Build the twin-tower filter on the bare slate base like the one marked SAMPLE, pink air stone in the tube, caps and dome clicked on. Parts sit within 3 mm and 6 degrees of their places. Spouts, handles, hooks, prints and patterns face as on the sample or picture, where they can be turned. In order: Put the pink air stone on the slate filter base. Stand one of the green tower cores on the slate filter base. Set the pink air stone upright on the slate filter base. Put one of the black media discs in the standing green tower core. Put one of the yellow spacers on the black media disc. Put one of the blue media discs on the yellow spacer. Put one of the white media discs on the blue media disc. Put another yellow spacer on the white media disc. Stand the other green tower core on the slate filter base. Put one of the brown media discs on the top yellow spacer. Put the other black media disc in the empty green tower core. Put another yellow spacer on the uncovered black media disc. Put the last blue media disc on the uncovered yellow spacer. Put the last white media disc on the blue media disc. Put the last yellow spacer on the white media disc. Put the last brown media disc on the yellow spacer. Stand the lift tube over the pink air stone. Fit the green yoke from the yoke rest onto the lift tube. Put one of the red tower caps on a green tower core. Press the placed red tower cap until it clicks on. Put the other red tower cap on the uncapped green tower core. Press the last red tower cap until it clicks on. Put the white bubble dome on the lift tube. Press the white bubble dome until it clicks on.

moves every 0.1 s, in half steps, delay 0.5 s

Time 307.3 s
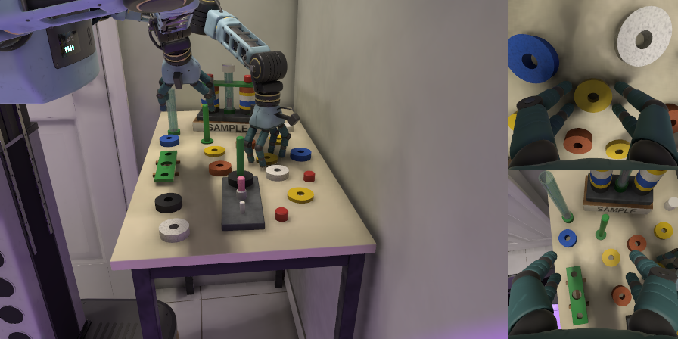C526 R455571490499587549600499502099t518442631i519558631m481558631r481442631e468500394 L506603480500600500433500425058t519537631i519463631m481463631r481537631e461524537

R482602522502478500500
R493588507502484500500e492568517 Lr500499501
R498558500e495550506
hold
R500510498
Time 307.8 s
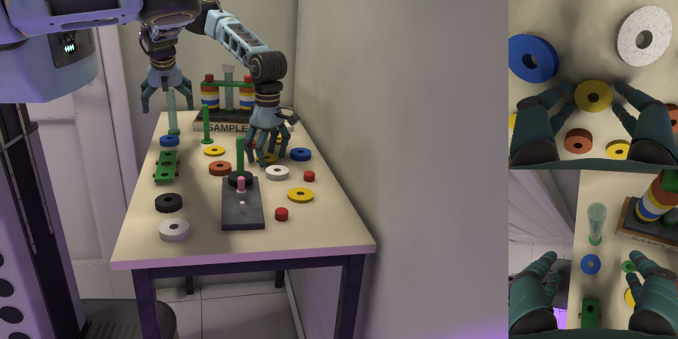C526 R439581509489587548597500523099t518442631i519558631m481558631r481442631e465510414 L506603480500600500433500425058t519537631i519463631m481463631r481537631e462524537

R500502498 Lr500499500
Lt500501500
hold
hold
Li500498500
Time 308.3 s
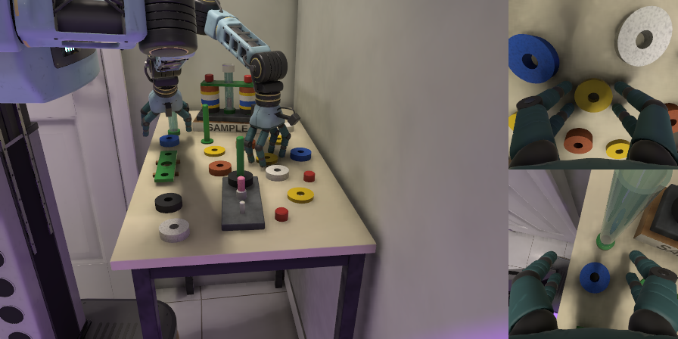C526 R437595511484587547595500531099t518442631i519558631m481558631r481442631e464519416 L506603480500600500433500425057t519536631i519463631m481463631r481537631e461524537

R500500496 Lm500501500
hold
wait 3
Lt500495500i500505500m500505500r500495500
hold
hold
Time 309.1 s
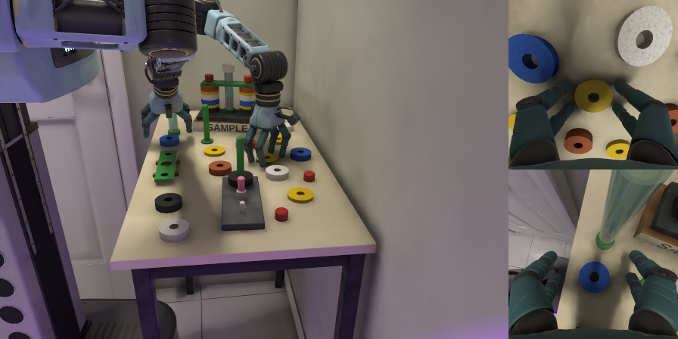C526 R438595511484586548595500531099t518442631i519558631m481558631r481442631e464519416 L506603480500600500433500425058t519537631i519463631m481463631r481537631e461524537

Lt500495500i500505500m500505500r500495500
Lt500495500i500505500m500505500r500495500
Lt500495500i500505500m500501500r500499500
Lt500495500i500505500m500499500
Lt500495500i500505500m500499500r500501500
Lt500495500
Lt500495500i500500501
Lt500495500i500499500
Lt500495500
Lt500495500
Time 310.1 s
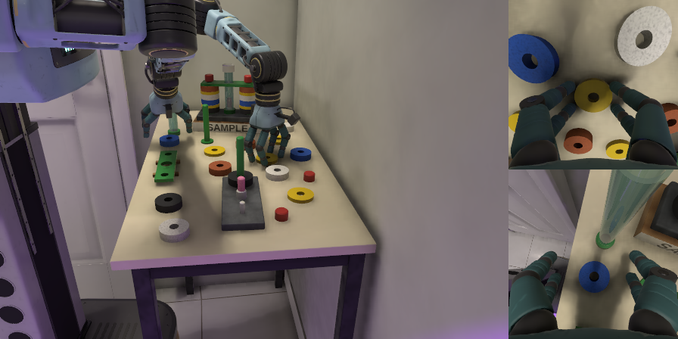C526 R438595511484586548595500531099t518442631i519558631m481558631r481442631e464519416 L506603480500600500433500425045t519529631i519468631m481466631r481534631e461524537

Lt500495500
Lt500494500
hold
Lt500494500
Lt500494499
Lt500494499
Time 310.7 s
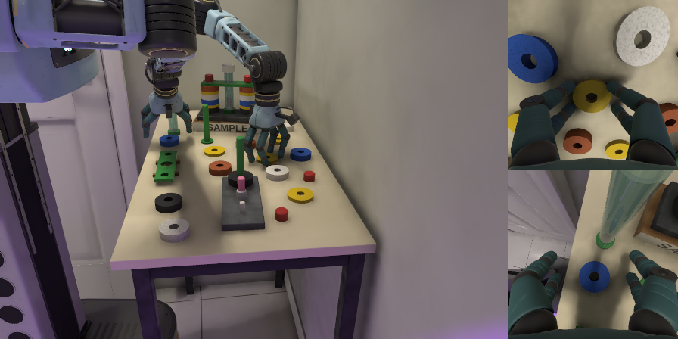C526 R438595511484586548595500531099t518442631i519558631m481558631r481442631e464519416 L506603480500600499433499426042t519525631i519467631m481465631r481535631e461524538

Lt500494499
Lt500499500i500502500m500502500r500498500
Lt500496499i500508499m500508500r500492499
Lt500495498i500509499m500510499r500490499
Lt500494498
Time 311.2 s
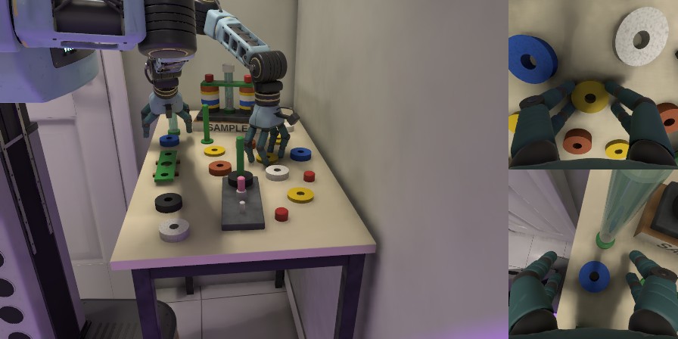C526 R438595511484586548595500531099t518442631i519558631m481558631r481442631e464519416 L506603480500600499433499426037t519521631i519468631m481465631r481535631e461524538

L496492500t500493498m500509499
L496470500
R498498498 L496434496
L495400489500504500500t500496500i500503500m500504500r500501500
L487384472500510500500m500505500
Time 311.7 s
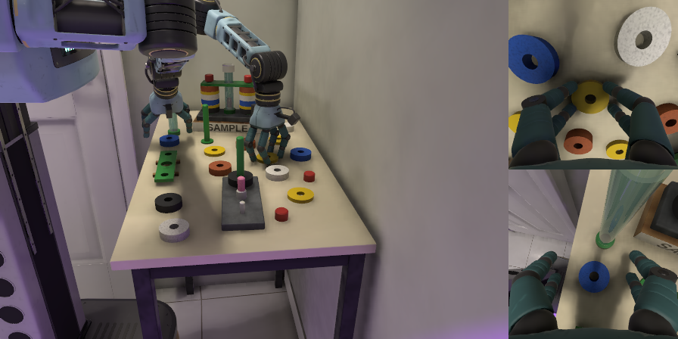C526 R438595511484586548595500531099t518442631i519558631m481558631r481442631e464519416 L506603480500600500433500426032t519520631i519471631m481467631r481527630e461524537

L479384450500514500500t500494499i500504500m500506500r500499500
L470396426502516500500i500505499m500507499r500497500
Re500504500 L464410408502516500500t500493498i500506499m500507499e524458448
L459424397502518500500
L455434391500518502500
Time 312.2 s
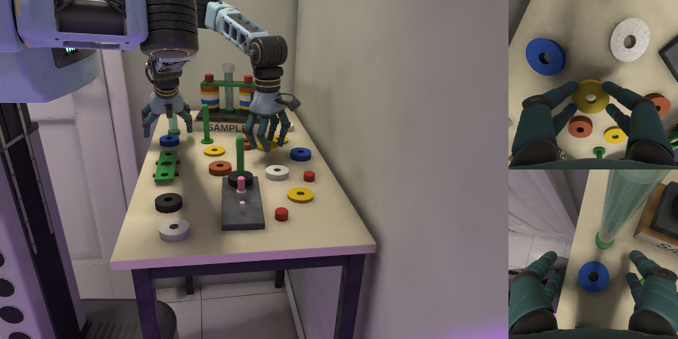C526 R438595511484586548595500531099t518442631i519558631m481558631r481442631e464519416 L505587478500600499431500428032t519520631i519471631m481468631r481528630e461518539

L454444386500518502500t499494498i500504499m500506499r500500499
L452458382500516502500t499495498i500503499m500504499r500502499
L457482395500514500500t499496499r500501500
L466514422498512500500m500505499
L479530453498508500500
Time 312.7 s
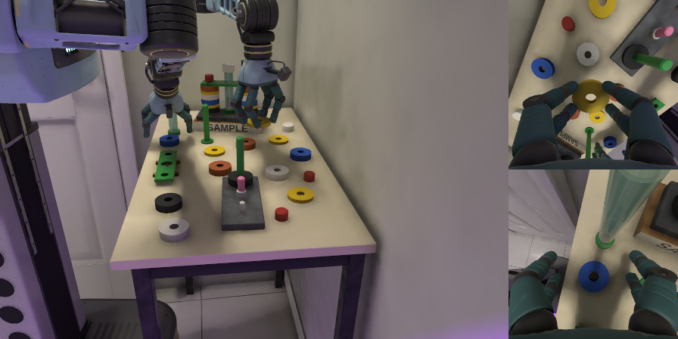C526 R438595511484587548595500531099t518442631i519558631m481558631r481442631e464519416 L499571461501600500423501436031t519520631i519472631m481468631r481526631e466510529

hold
L497512494
hold
hold
hold
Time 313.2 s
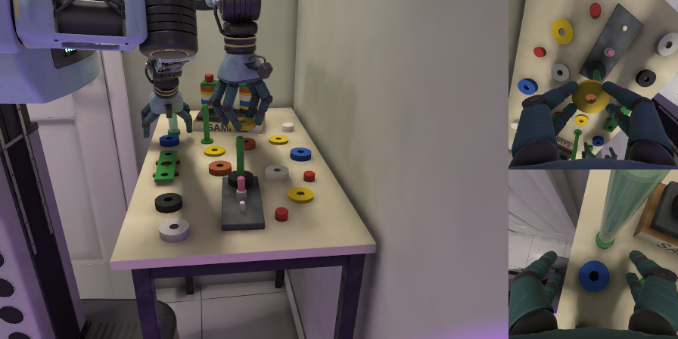C526 R438595511484586548595500531099t518442631i519558631m481558631r481442631e464519416 L491568441500600500417500444032t518520631i519472631m481468631r481527630e469509514

L496506496
L497512494
L497522494
L496532496
L498556496
L498578498
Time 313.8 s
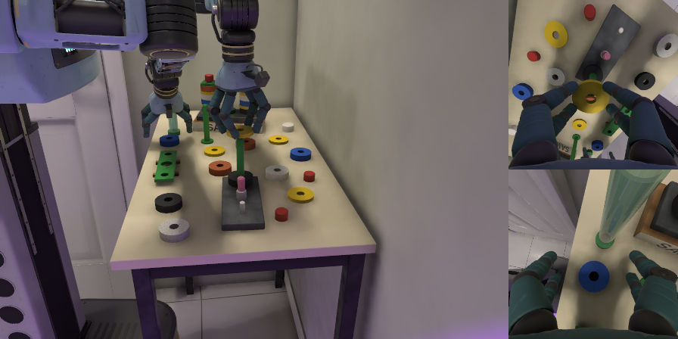C526 R438595511484586548595500531099t518442631i519558631m481558631r481442631e464519416 L491570441500600500417500444032t518520631i519472631m481468631r481527631e469510513

L498596500
L498596500t500494498m500506499r500499500
L498576500t500493498i500504500m500507499r500498500
L496550500i500505500m500508499r500497500
L498524500i500505499r500497499
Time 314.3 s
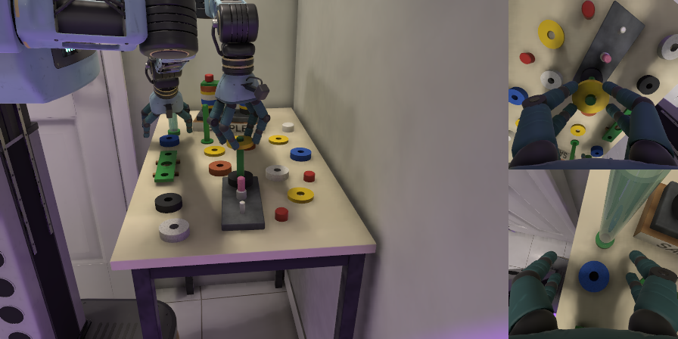C526 R438595511484586548595500531099t518442631i519558631m481558631r481442631e464519416 L491579440500600500417500444032t518520631i519472631m481468631r481527631e469515512

Lt500495499i500502500m500505500r500501500
hold
Li500503499m500506499
Lt500494498i500505499m500507499r500499500
Li500506499m500508499r500497500
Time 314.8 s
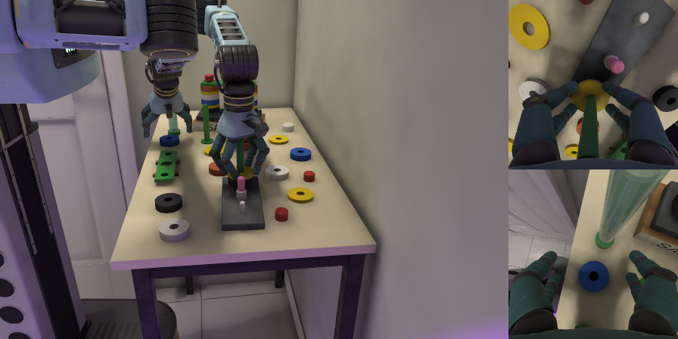C526 R438595511484586548595500531099t518442631i519558631m481558631r481442631e464519416 L491594440500600500417500444031t519520631i519472631m481468631r481526630e468521511

Lr500497499
R498508498t500512500i500488500m500488500r500511500 Lt500497500i500503500m500504500r500499500
R500526498r500512500e496534498 L498500500t500500501i500499500m500499500r500501500
R500534498t500511500i500488500m500489500r500511500e497542494 Lt500502500i500498500m500498500r500503500
R498528498t500511500i500488500m500489500r500511500e496536496 Lt500504500i500496500m500496500r500505500
R498516498500498498500t500512500i500488500m500489500r500511500 L498484498t500516499i500489500m500489500r500511500
Rt500511500i500488500m500489500r500511500 L498454498t499519499i500487500m500486500r500511501
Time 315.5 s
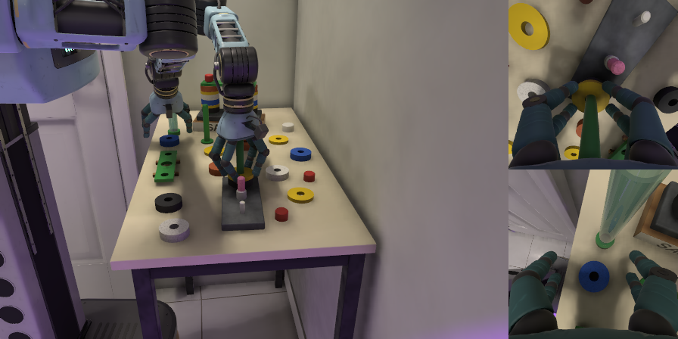C526 R438595511484586548595500531096t518444631i519556631m481557631r481443631e464519416 L491594440500600500417500444031t519520631i519472631m481468631r481527630e468522511

Rt500511500i500488500m500489500r500511500 L496418500t499513499i500493500m500492500r500506500
Rt500512500i500488500m500488500r500512500 L498390500i500499500m500501500r500502500
Rt500512500i500488500m500488500r500512500 L498372502m500507500
Rt500506500i500493500m500488500r500512500 L500366502t500499500i500502500
R500488496t500505500i500495500m500500499r500500499 L506382523
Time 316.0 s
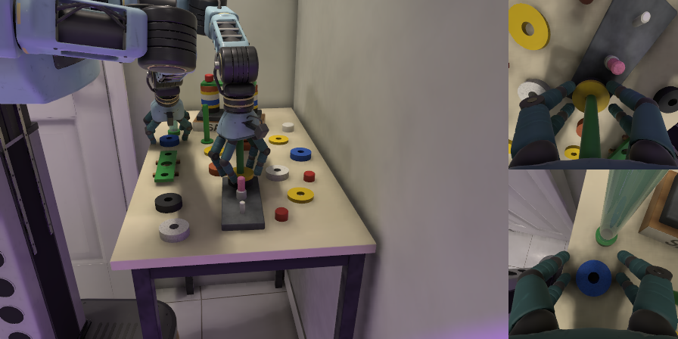C526 R438600511484587548595500532058t518464631i519538631m481539631r481460631e463525415 L491592440500600500417500444054t519533631i519463631m481459631r481535631e469521511

R505468492t500502500m500496499r500504499 L520414558
R517448476t500505498i500493498m500490497r500510497 L530460594
R537436452t500508497i500488496m500484496r500517496 L536502614502502500500
R554434427t500509496i500485495m500481495r500520495 L538532619e476510592
R566438413t500507498i500489496 L538550617
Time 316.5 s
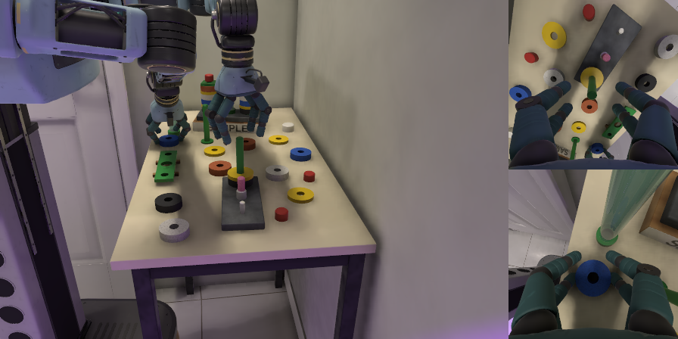C526 R438600510484587547595500532032t518477631i519524631m481531632r481468632e463524415 L491567441500600499417500444060t518538631i519462631m481461631r481537631e469509514

R569442405t500503499i500494498 L538556615
R571446403 L538558617
R571446403i500500501 L538558619
R573448403i500501500 L538558619
R573448403 L538558617
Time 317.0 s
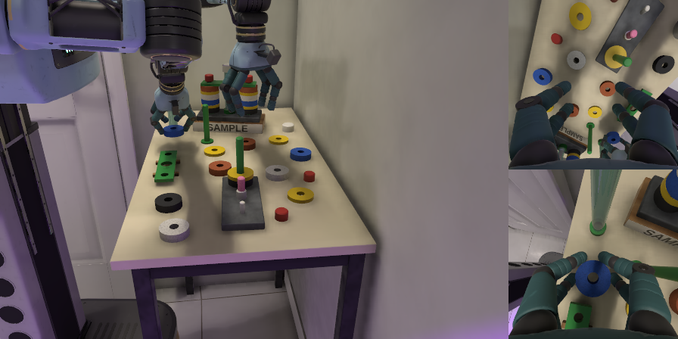C526 R446588500485586548595499532008t518487628i519511627m481530631r481469631e468517402 L499566463500600499417500445059t518538631i519462631m481462631r481537631e465509532

R573448403 L538558615
R573448403 L536560614
R571448403 L534564612
R571450403e472486425 L530566598
R573450401 L523568571
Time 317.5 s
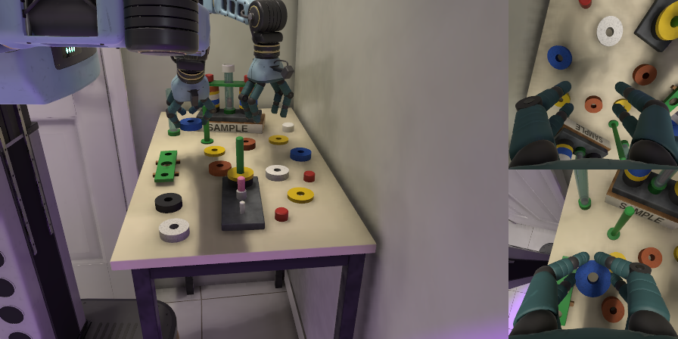C526 R462577480485586548595499532006t518487628i519509627m481530631r481469631e468512379 L507579488500600500416500445059t518538631i519462631m481462631r481537631e458514546

R575456401 L512554539
R575468399 L504532517
R564492410 L500512504
R545520434
R526532461
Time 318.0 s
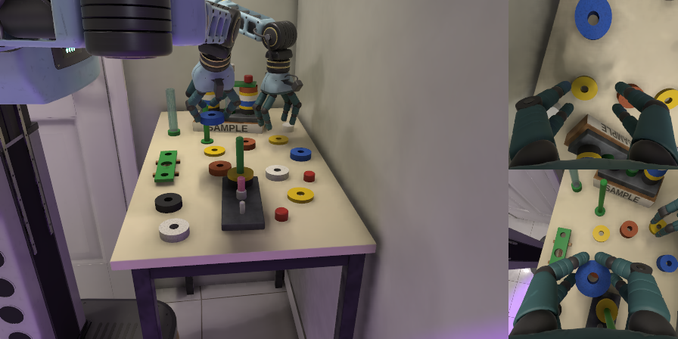C526 R477566461484586548595499532006t518487628i519510626m481530631r481469631e463509361 L514593510500600500417500445059t518538631i519462631m481462631r481537631e453519552

R512524483
hold
R498502498
hold
hold
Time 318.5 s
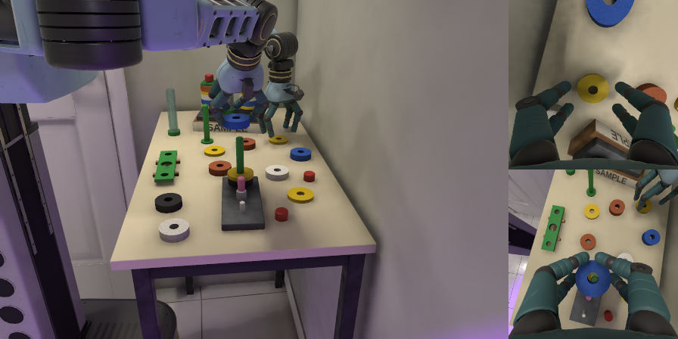C526 R490566444484586548595500532006t518487628i519510626m481530631r481469631e458511353 L515597512500600500417500445059t518538631i519462631m481462631r481537631e453521552

hold
hold
R498508500
R498516500
R498526500
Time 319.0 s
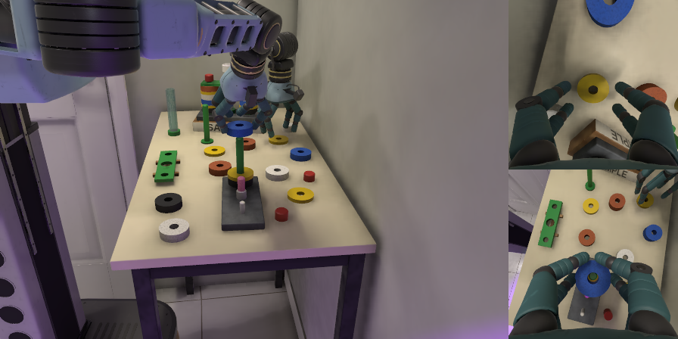C526 R490567444484586548595500532006t518487628i519510626m481530631r481469631e458512353 L515597512500600500417500445059t518538631i519462631m481462631r481537631e453521552

R498534500
R498552500e505518509
R498570498e507524513
R498584498
R498586498
R496570500
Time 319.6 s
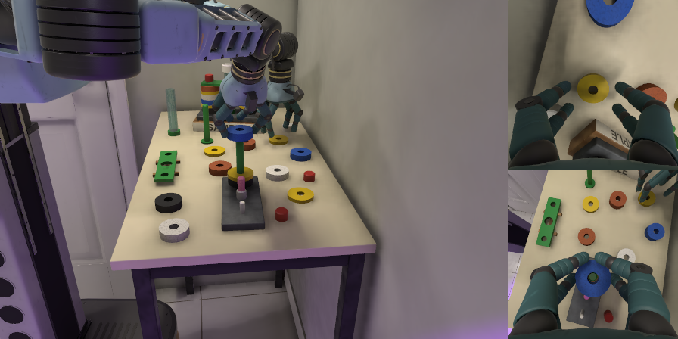C526 R490571444484587548595500532006t518487628i519510626m481530631r481469631e458513353 L515597512500600500417500445059t518538631i519462631m481462631r481537631e453521552

R498546500
R498522500
hold
hold
Rm500482496r500518496
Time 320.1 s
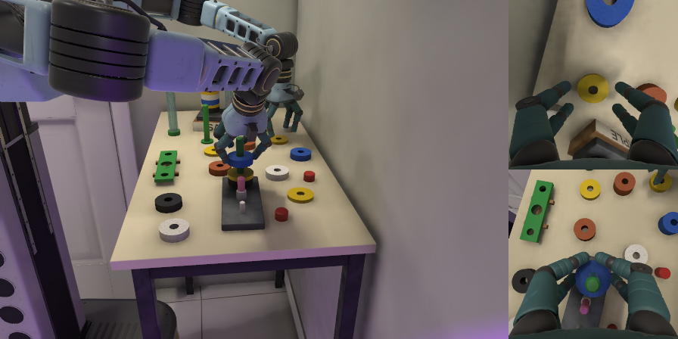C526 R490587444484586548595500532006t518487628i519510626m481530631r481469631e459520355 L515597512500600500417500445059t518538631i519462631m481462631r481537631e453520552

R498498498t500493502i500507503m500489498r500512498
Rt500480504i500521505m500502500r500499500
R498492500t500473503i500530504m500510500r500490500
R497468506496498498500t500477501i500527502m500512500r500489500
R496444518490494497500m500511500r500489500
R492438553481490494500i500508500m500505500r500495500
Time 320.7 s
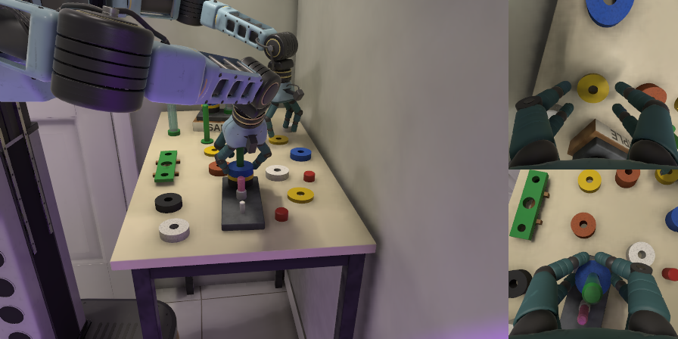C526 R490590444484587548595500532008t518486628i519511627m481530631r481469631e459521355 L515597512500600500417500445059t518538631i519462631m481462631r481537631e453520552

R490450591473486491500
R499478619467484486500e557462647
R517502621465482484500e544472668
R552516576466482482500
R586522521468482482500
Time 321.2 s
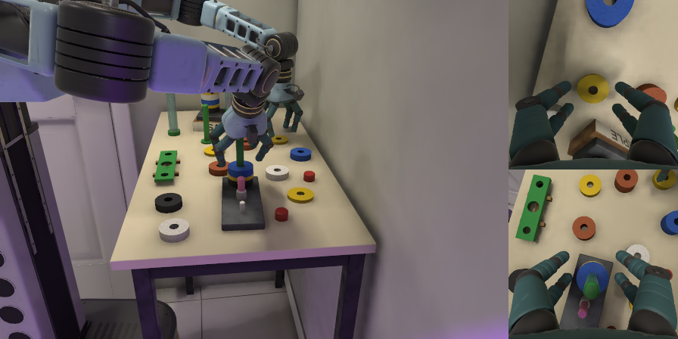C526 R490583446484589543594500535066t518458631i519541631m481542631r481458631e461517358 L515597512500600500417500445059t518538631i519462631m481462631r481537631e453520552

R603536473468482480500
R602550453470482481500
R573564458474486483500
R543568472481490486500
R518552486489494491500
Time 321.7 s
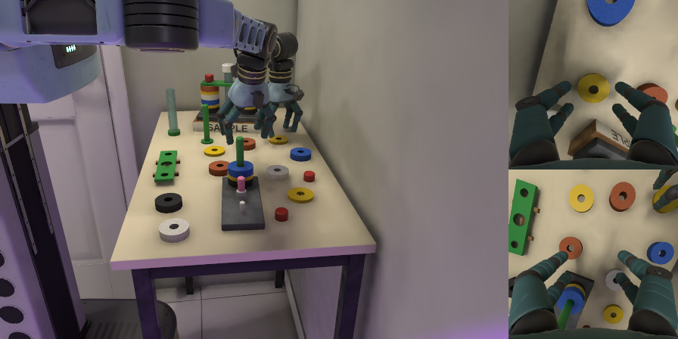C526 R497582465490598518589501546068t518458631i519542631m481542631r481458631e469512387 L515597513500600500417500445059t518538631i519462631m481462631r481537631e453521552

hold
hold
hold
hold
hold
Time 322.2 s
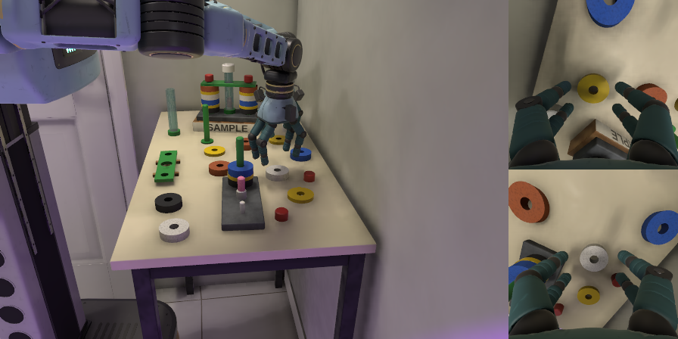C526 R511594458499600500584501555068t518458631i519542631m481542631r481458631e468517399 L515597512500600500417500445059t518538631i519462631m481462631r481537631e453521552

R496524498t500506500i500495500m500495500r500505500
R496544496
R494546495m500495500
R496530498t500505500i500495500m500495500r500505500
R496510498500500498500t500505500i500495500m500495500r500505500
R496502498t500505500i500495500m500495500r500505500
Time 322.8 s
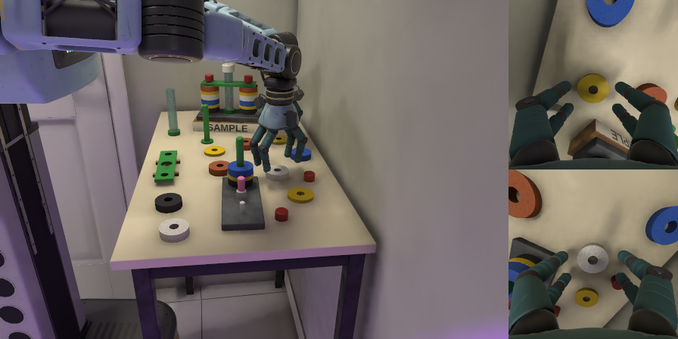C526 R512596458500600500584500555068t518458631i519542631m481542631r481458631e468518399 L515597512500600500417500445059t518538631i519462631m481462631r481537631e453521552

Rt500505500i500495500m500495500r500505500
Rt500505500i500495500m500495500r500505500
Rt500505500i500495500m500495500r500505500
Rt500505500i500495500m500495500r500505500
Rt500505500i500495500m500495500r500505500
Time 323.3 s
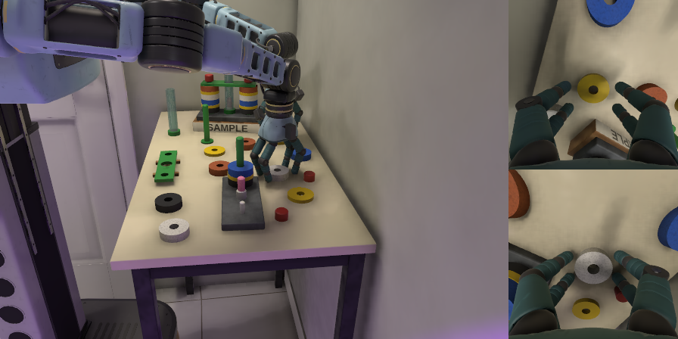C526 R511603458500600500584500555052t518467631i519535631m481535631r481465631e468521400 L515597512500600500417500445059t518538631i519462631m481462631r481537631e453521552

R498494498t500505500i500495500m500495500r500506500
R498472498t500499500i500499500m500495500r500501500
R498444498t500501500i500497499m500498499r500503499
R498408498t500504499i500491498m500493498r500508498
R494382497t500508498i500489497m500491497r500511497
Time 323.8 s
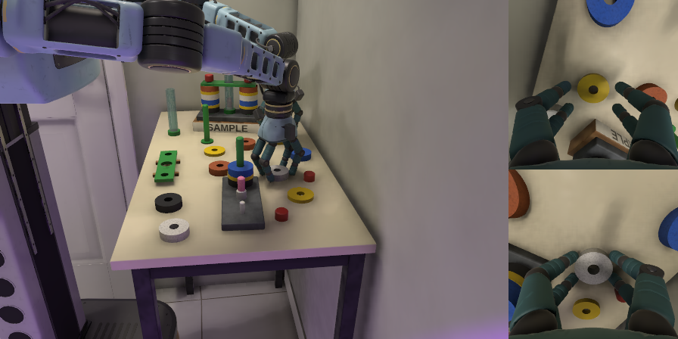C526 R511603458500600500584500555039t518474631i519529631m481529631r481471631e468521400 L515597512500600500417500445059t518538631i519462631m481462631r481537631e453521552

R485368488t500508498i500488497m500490497r500512497
R472368477t500508498i500487497m500489497r500513497
R450382458t500508498i500486496m500488497r500514496
R430400440e487430412
R411426426500498502500
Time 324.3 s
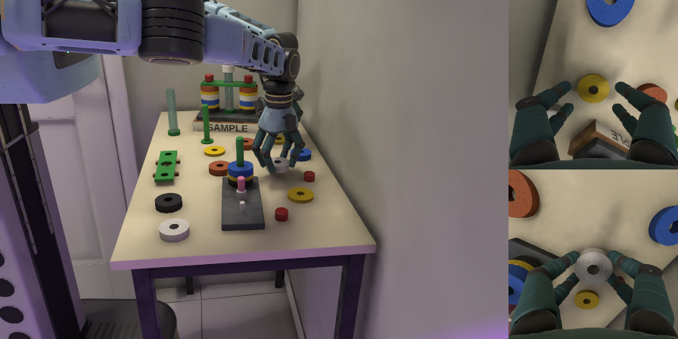C526 R512593458500600500584500555036t518475631i519528631m481526631r481473631e469514397 L515597512500600500417500445059t518538631i519462631m481462631r481537631e453521552

R406454420
R420496435
R446528456
R472534477
Rt500507498i500488497m500490497r500512497
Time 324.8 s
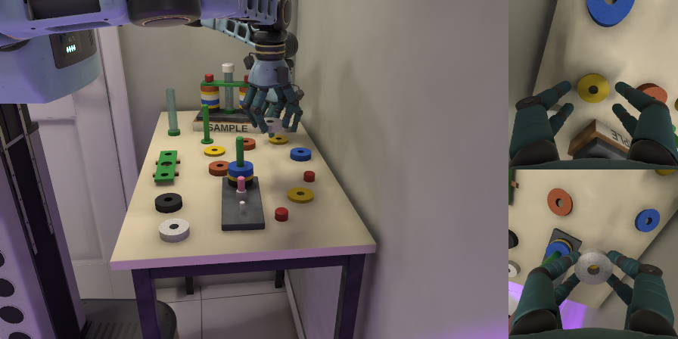C526 R503568451501600500583499555035t519476631i519527631m481525631r481474631e467499381 L515597512500600500417500445059t518538631i519462631m481462631r481537631e453521552

Rt500505499i500490498m500492498r500510498
hold
R496500498
hold
hold
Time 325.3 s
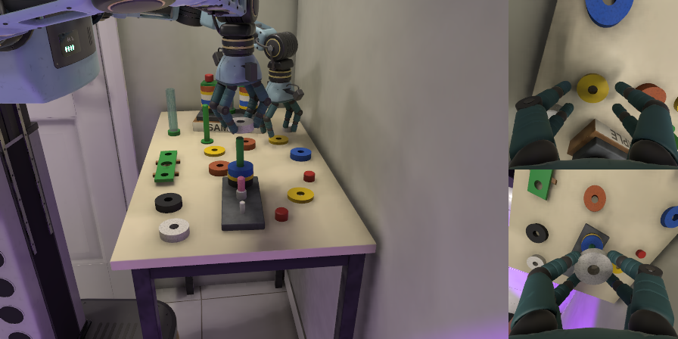C526 R491569440501600500583499556035t519476631i519527631m481525631r481474631e465498370 L515597512500600500417500445059t518538631i519462631m481462631r481537631e453521552

R498508500
R498516500
R498526500
R498532498
R498544498
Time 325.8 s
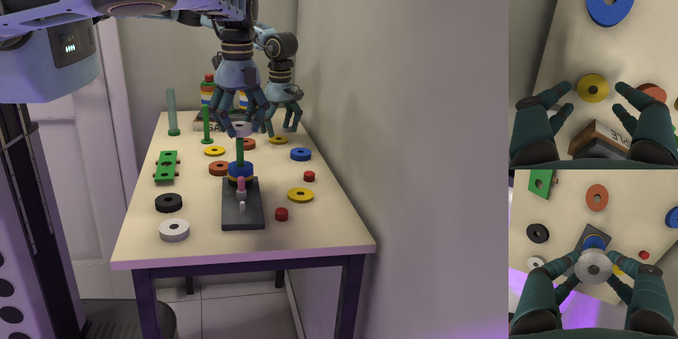C526 R491569440500600500583500556035t519476631i519527631m481525631r481473631e465499370 L515597512500600500417500445059t518538631i519462631m481462631r481537631e453521552

R498556498
R498564498
R496564500
R496552500t500507498i500488497m500490498r500512497
R498536500t500508498i500486497m500488498r500513497e503510508
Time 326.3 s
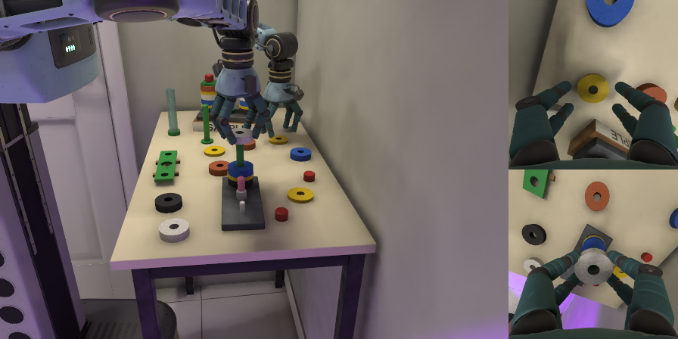C526 R491575440500600500583500556035t519476631i519527631m481525631r481473631e465501370 L515597512500600500417500445059t518538631i519462631m481462631r481537631e453521552

R498520498m500488497r500514496e502506504
Rt500505499i500490498m500492498r500510498e501498506
hold
Rt500506498i500488497m500491497r500511497
Rt500507498i500487497m500489497r500513497
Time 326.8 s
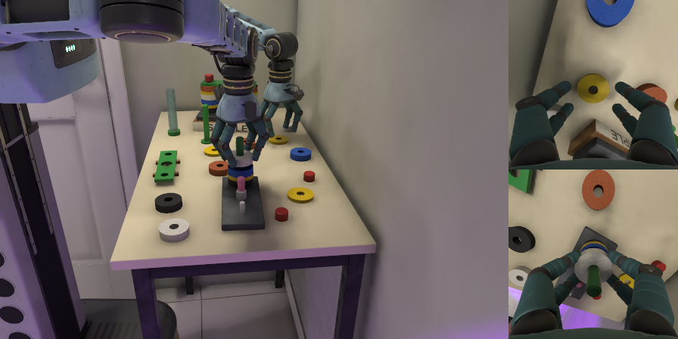C526 R491587440500600500583500556035t519476631i519527631m481525631r481474631e466507372 L515597512500600500417500445059t518538631i519462631m481462631r481537631e453521552

Rt500508498i500485496m500487497r500514496
L498510498
L498532500
Ri500486496 L498542500
L496536500
L498520500498502500500
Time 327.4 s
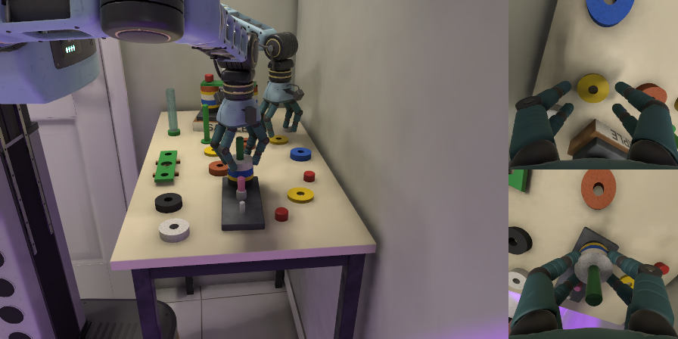C526 R491588441500600500583500556035t519476630i519527631m481525631r481474631e467506373 L515597512500600500417500445059t518538631i519462631m481462631r481537631e453521552

hold
hold
Rt499507498i501487497m501489497r501512497 L498504498500500500500
Rt499508498i501486497m501488497r501514497
Ri501486497m501488497
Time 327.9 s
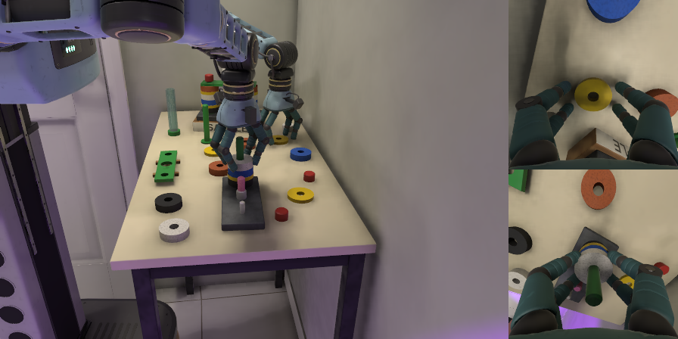C526 R491588440500600500583500556034t519476630i519527631m481525631r481474631e467506373 L515603512500600500416500445059t518538631i519462631m481462631r481537631e453524551

Rt500506499i500489498m500491498r500510498 Lt500495500i500505500m500505500r500495500
Rt500502499i500496499m500497499r500503499
Rt500499500i500501500m500501500r500499500
Rt500497500i500503500m500503500r500497500 Lt500495500i500505500m500505500r500495500
Rt500495500i500505500m500505500r500495500 Lt500495500i500505500m500505500r500495500
Rt500487500i500512500m500512500r500488500 Li500505500
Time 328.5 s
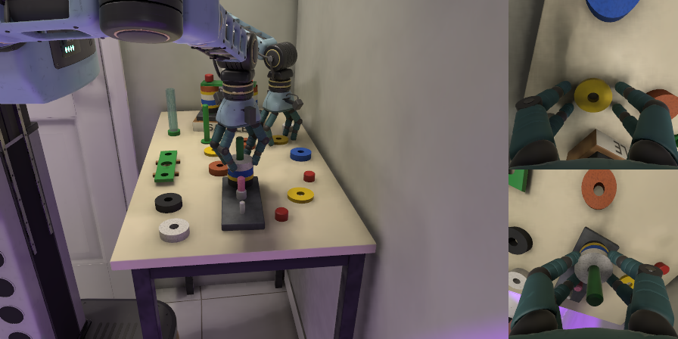C526 R491588440500600500583500556035t518476630i519527631m481525631r481474631e467506373 L515603512500600500416500445059t518537631i519462631m481462631r481537631e453524551

Ri500510500r500491500 Lt500496500i500505500m500505500r500495500
Rt500492500i500505500m500507500 Lt500496500i500505500m500505500
Rr500498500 L496504502t500496500i500505500m500505500r500495500
Rt500500501 Lt500496500i500501500m500499500r500500501
Lt500498500i500499500m500499500r500501500
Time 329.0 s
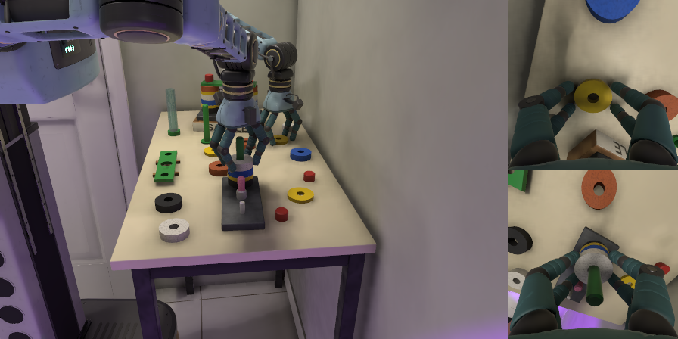C526 R491588440500600500583500556042t519472630i519531631m481529631r481470631e467506373 L515603512501600500416500446047t518531631i519467631m481466631r481533631e453524551

Lt500498499i500505499m500506499r500496499
L496500500t500496499i500510498m500511498r500492499
R498498500 L494482495
L492458483t500495499i500507499m500510499
L484438458m500508499e506468499
